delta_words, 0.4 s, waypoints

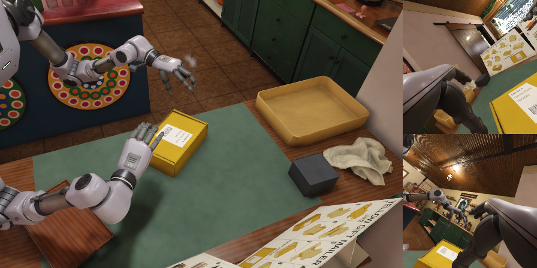R -143 679 602, 16 56 81, 24 -82 52, 96, tips 15 -12 123, 26 105 124, 5 106 125, -16 106 122, -40 102 103. L -40 697 899, 50 82 -28, -71 58 40, 96, tips 15 12 123, 26 -102 126, 5 -106 125, -11 -40 66, -27 -38 59. Base. Camera 888, 4 72 69, 100 -5 0

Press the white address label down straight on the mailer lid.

done
